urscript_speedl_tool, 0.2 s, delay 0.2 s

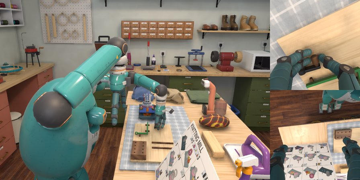R -59 322 741, 0 100 0, 9 0 100, 126, tips 0 -75 146, 12 74 147, -12 74 147. L 157 623 1214, 0 100 0, -50 0 -86, 15, tips 0 16 145, 12 -16 147, -12 -16 147. Base. Camera 1540, 0 30 95, 100 -1 0

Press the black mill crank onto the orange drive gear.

speedl(in_tool([0.000, 0.000, 0.000, 0.00, 0.00, 0.00]), a=5) # right
rq_move(0) # right
set_thumb([0.000, 0.000, 0.000]) # right
set_index([0.000, 0.000, 0.000]) # right
set_middle([0.000, 0.000, 0.000]) # right
speedl(in_tool([0.000, 0.000, 0.000, 0.00, 0.00, 0.00]), a=5) # left
rq_move(234) # left
set_thumb([0.000, 0.016, 0.001]) # left
set_index([0.000, 0.014, 0.000]) # left
set_middle([0.000, -0.012, -0.001]) # left
set_base([0.000, 0.000, 0.00])
